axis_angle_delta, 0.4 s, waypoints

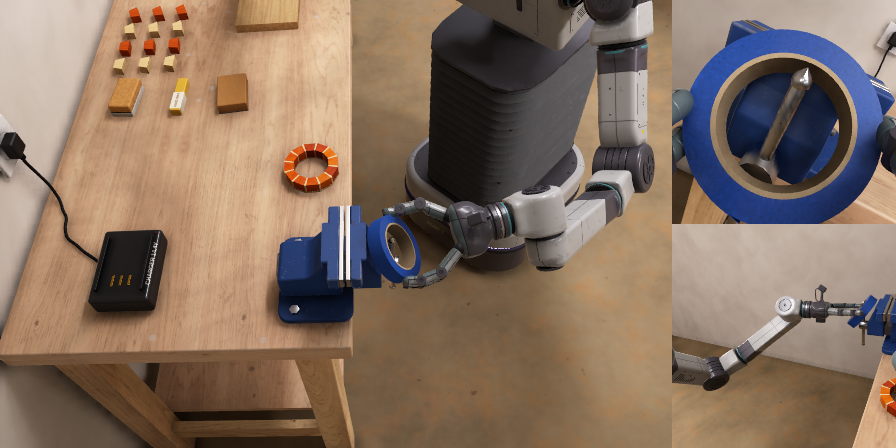R 460 -165 330, 23 97 -7, 96 -24 -12, 126, tips 0 -75 146, 12 74 147, -12 74 147. L 780 302 96, 84 -53 -7, -48 -81 33, 102, tips 0 60 146, 12 -59 147, -12 -60 147. Camera 1191 671 978, -34 -45 -82, -71 70 -8

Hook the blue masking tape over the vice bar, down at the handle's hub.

right position: 0.0 0.0 0.0; rotation: -0.18 -0.98 -0.09 0.1
left position: 0.1 0.0 -1.9; rotation: -0.64 -0.77 0.01 3.6; gripper: 8.7; thumb: 0.0 -2.7 0.0; index: 0.0 2.1 0.1; middle: 0.0 2.2 0.1
